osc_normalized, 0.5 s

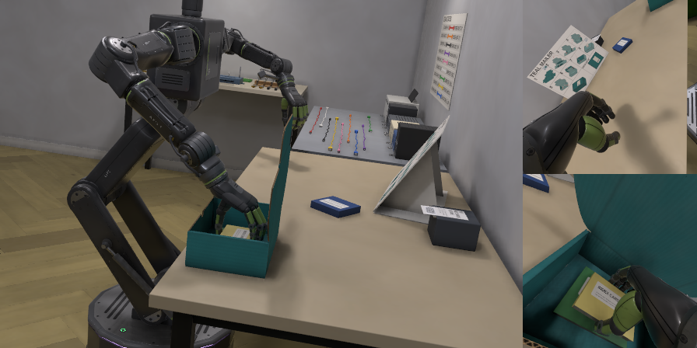R 330 -586 793, 3 2 -100, 100 2 4, 70, tips 15 1 124, 21 86 125, 4 86 125, -13 86 122, -28 84 109. L 335 299 906, 0 1 -100, -70 71 1, 24, tips 15 -27 124, 21 -67 126, 3 -67 126, -13 -67 122, -28 -70 109. Base. Camera 528 -1880 1293, -12 96 -26, 98 15 11

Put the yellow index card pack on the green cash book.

[0.001, -0.005, 0.000, -0.001, 0.004, -0.002, -0.75, 0.006, -0.218, 0.011, 0.004, 0.156, 0.006, -0.006, 0.102, 0.002, 0.002, 0.083, 0.000, -0.001, 0.051, -0.004, 0.001, -0.002, 0.000, 0.000, 0.000, 0.000, 0.49, 0.000, 0.000, 0.000, 0.000, 0.000, 0.000, 0.000, 0.000, 0.000, 0.000, 0.000, 0.000, 0.000, 0.000, 0.000, 0.000, 0.000, 0.000]
